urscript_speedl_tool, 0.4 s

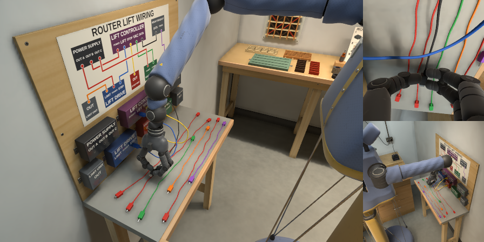R -118 726 659, -8 98 -19, 92 0 -38, 7, tips 0 -15 160, 15 14 158, -15 15 163. Base. Camera 768, 0 58 81, 100 0 0

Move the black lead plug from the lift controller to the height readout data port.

speedl(in_tool([0.044, 0.204, -0.063, 0.11, -0.01, 0.63]), a=5)
rq_move(255)
set_thumb([0.000, 0.014, -0.011])
set_index([0.000, -0.011, -0.008])
set_middle([0.000, -0.011, -0.008])
set_base([0.000, 0.000, 0.000])
